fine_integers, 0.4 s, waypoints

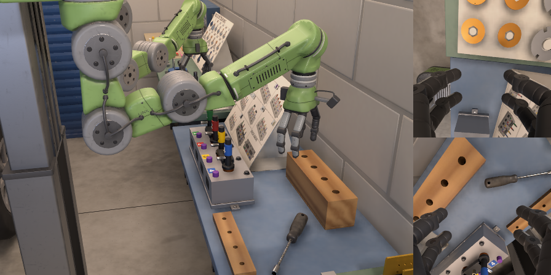R 529 -151 221, 0 1 -100, -71 -70 -1, 91, tips 18 -53 146, 18 53 147, -18 53 147, -18 -53 147. L 389 567 199, 0 0 -100, 100 9 0, 55, tips 18 36 147, 18 -36 146, -18 -36 147, -18 37 146. Base. Camera 131 -1096 682, 16 90 -41, 98 -18 -2
52856,-15089,22059,-28908,12043,115,9081,1799,-5332,14637,1842,5349,14682,-1842,5281,14664,-1842,-5287,14689,38873,56709,19869,21196,23114,0,5542,1827,3580,14675,1842,-3562,14647,-1842,-3624,14669,-1842,3653,14646,0,0,0

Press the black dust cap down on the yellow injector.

53199,-29262,20886,-28957,12074,52,9071,1804,-5349,14634,1842,5349,14700,-1842,5316,14661,-1842,-5322,14686,38886,56710,19848,21201,23120,1,5518,1826,3584,14603,1842,-3571,14640,-1842,-3590,14665,-1842,3624,14669,1,-1,0
